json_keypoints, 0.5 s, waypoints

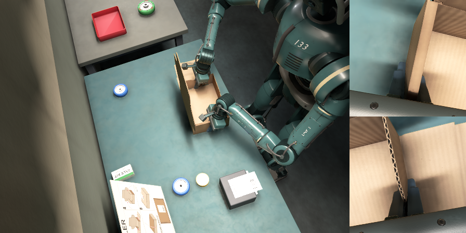R 403 -224 17, 27 -1 -96, -5 -100 0, 3. L 424 24 20, 34 -3 -94, -7 -100 1, 9. Base. Camera 636 627 1290, -6 -49 -87, -95 28 -10
{"right": {"points": [371.1, -221.9, 132.8, 403.9, -212.2, 17.2, 402.7, -235.0, 17.2]}, "left": {"points": [384.0, 27.0, 133.0, 423.4, 9.0, 20.1, 425.4, 38.4, 19.9]}, "base": [0.0, 0.0, 0.000]}

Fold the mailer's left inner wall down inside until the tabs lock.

{"right": {"points": [370.4, -221.9, 130.1, 402.6, -203.7, 14.0, 400.4, -245.5, 14.4]}, "left": {"points": [385.4, 29.8, 113.4, 426.0, 12.7, 0.9, 427.9, 41.1, 0.8]}, "base": [0.1, -0.1, 0.000]}
